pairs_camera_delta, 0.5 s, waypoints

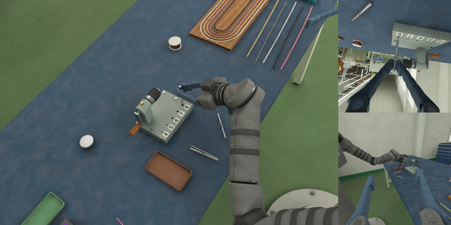R 470 -227 900, -80 58 -17, -59 -69 42, 124. L 42 -74 999, -66 -13 74, -58 72 -39, 6. Camera 918, -12 -54 -83

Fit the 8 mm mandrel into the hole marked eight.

R: position x=+0 y=+0 z=+0 | L: position x=+1 y=+4 z=+6 rotation rx=+0.4 ry=-0.5 rz=+0.3 grip=-6
